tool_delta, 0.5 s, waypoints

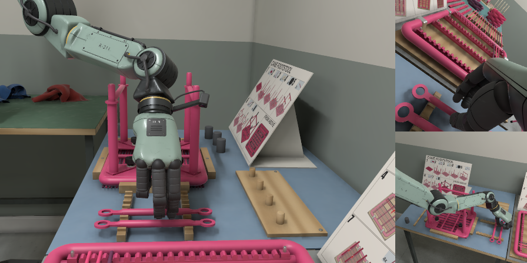R -48 315 637, 0 100 0, 9 0 -100, 18, tips 19 38 149, 30 75 150, 8 75 149, -13 48 80. Base. Camera 372, 1 27 96, 100 -3 0

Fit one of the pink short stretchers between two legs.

R497501529500500501501t500500500i500501500m500501500r500500499 B500500500
